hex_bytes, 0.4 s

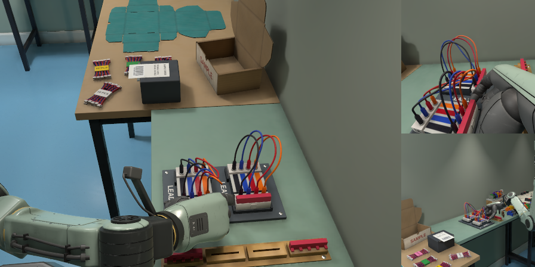R -4 590 502, -12 67 74, 99 2 14, 41, tips 21 15 145, 19 97 143, 8 54 75, -13 52 68. Base. Camera 633, 0 64 77, 100 -1 0

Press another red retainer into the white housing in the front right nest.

7E67F280D80F8048149FA7E56BF85C7E392F869800800800800800800800800800
